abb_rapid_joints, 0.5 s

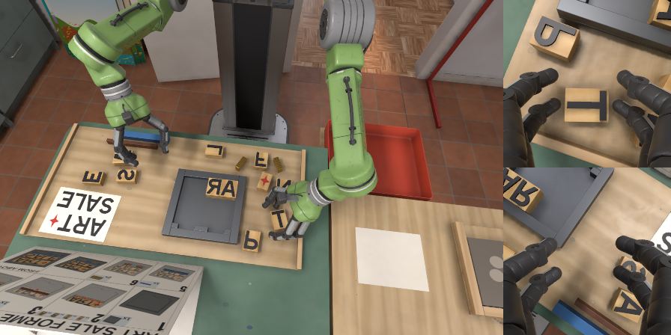R joints 10 -19 51 75 53 -102 78, 544 -192 121, 41 28 -87, 57 -82 0, 60, tips 18 -38 147, 18 38 147, -18 38 147, -18 -38 146. L joints 8 31 25 20 58 -87 26, 650 141 39, 16 -51 -85, -95 -30 0, 60, tips 18 38 146, 18 -38 147, -18 -38 147, -18 38 147. Torso joints 846. Base. Camera 890 88 751, -47 -3 -88, -11 99 3
T_ROB_R: MoveAbsJ [10.4,-19.5,50.7,75.2,52.7,-102.2,78.3], vmax, fine, tool0;
T_ROB_R: g_MoveTo 59.7;
T_ROB_R: Set_thumb [18.4,-38.0,146.7];
T_ROB_R: Set_index [18.4,37.7,146.6];
T_ROB_R: Set_middle [-18.4,37.7,146.6];
T_ROB_R: Set_ring [-18.4,-38.1,146.5];
T_ROB_L: MoveAbsJ [7.6,31.0,24.6,20.4,58.4,-86.7,26.0], vmax, fine, tool0;
T_ROB_L: g_MoveTo 60.5;
T_ROB_L: Set_thumb [18.4,38.3,146.5];
T_ROB_L: Set_index [18.4,-38.1,146.8];
T_ROB_L: Set_middle [-18.4,-38.1,146.8];
T_ROB_L: Set_ring [-18.4,38.1,146.8];
Set_torso [845.9];
Set_base [0.0,0.0,0.0];

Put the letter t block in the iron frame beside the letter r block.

T_ROB_R: g_MoveTo 60.1;
T_ROB_R: Set_thumb [18.4,-37.6,146.7];
T_ROB_R: Set_index [18.4,38.3,146.6];
T_ROB_R: Set_middle [-18.4,37.6,146.6];
T_ROB_R: Set_ring [-18.4,-37.8,146.5];
T_ROB_L: MoveAbsJ [7.5,30.4,25.2,20.6,58.4,-87.0,26.4], vmax, fine, tool0;
T_ROB_L: g_MoveTo 50.6;
T_ROB_L: Set_thumb [18.4,33.1,146.5];
T_ROB_L: Set_index [18.4,-32.9,146.8];
T_ROB_L: Set_middle [-18.4,-32.9,146.8];
T_ROB_L: Set_ring [-18.4,32.9,146.8];
